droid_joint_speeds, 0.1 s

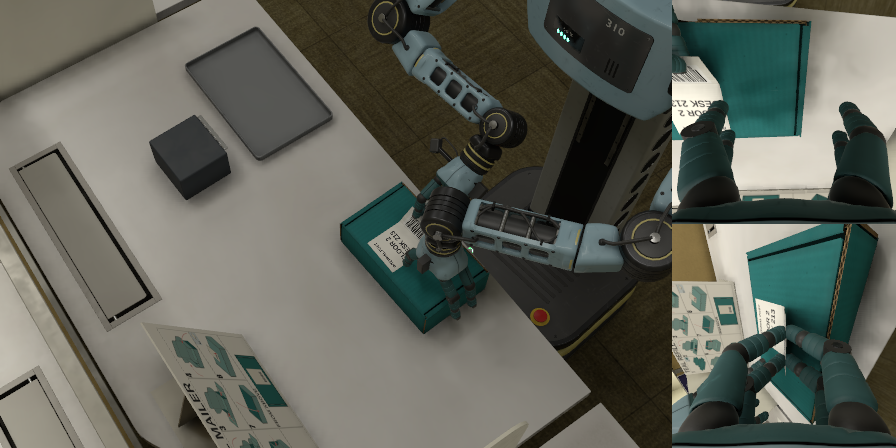R joints 37 27 -85 119 -9 -94 -92, 425 -43 851, 75 -4 -66, -66 4 -75, 0, tips 18 -4 130, 19 7 131, -19 7 130, -19 -4 130. L joints 73 21 -87 81 73 -87 -33, 498 68 864, 0 5 -100, 6 100 5, 112, tips 18 66 131, 19 -66 131, -19 -66 131, -19 66 131. Torso joints 711. Base. Camera 1069 490 2316, -31 -38 -87, -76 65 -2

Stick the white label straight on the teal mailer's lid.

[0.00, 0.00, 0.00, 0.00, 0.00, 0.00, 0.00, 1.00, 0.000, 0.000, 0.000, 0.000, 0.000, 0.000, 0.000, 0.000, 0.000, 0.000, 0.000, 0.000, -0.10, -0.24, -0.05, -0.25, -0.09, 0.10, 0.02, 0.00, 0.000, 0.000, 0.000, 0.000, 0.000, 0.000, 0.000, 0.000, 0.000, 0.000, 0.000, 0.000, 0.000, 0.000, 0.000, 0.00]
